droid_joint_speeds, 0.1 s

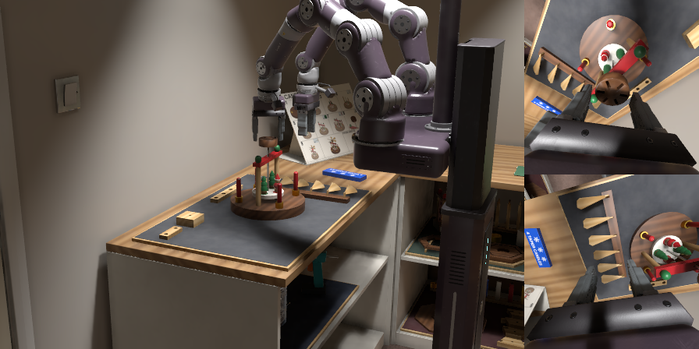R joints 5 13 38 96 1 34 -4, 418 -221 232, 0 1 -100, 3 100 1, 55. L joints -27 30 23 83 9 36 -39, 475 -43 244, 9 -15 -99, 86 52 0, 68. Torso joints 769. Base. Camera -410 1840 728, 42 -87 -28, -90 -43 0

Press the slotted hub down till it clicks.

[0.00, 0.00, 0.00, 0.00, 0.00, 0.00, 0.00, 0.42, -0.03, 0.01, -0.04, -0.05, -0.02, 0.08, 0.05, 0.28, 0.000, 0.000, 0.000, 0.00]
